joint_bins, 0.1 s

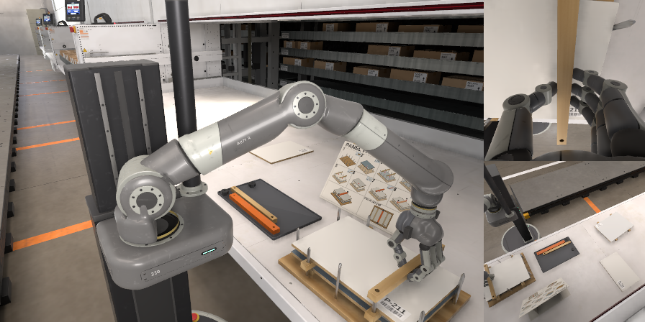R joints -74 60 -15 67 -2 64 38, 353 632 700, 2 0 -100, 100 3 2, 20, tips 0 -23 175, 30 20 178, 0 21 177, -30 21 178. Torso joints 625. Base. Camera 708 -155 1342, -78 49 -39, 54 84 -1

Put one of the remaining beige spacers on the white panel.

128 131 129 127 129 126 129 10 128 128 128 128 128 128 128 128 128 128 128 128 128 128 128 128
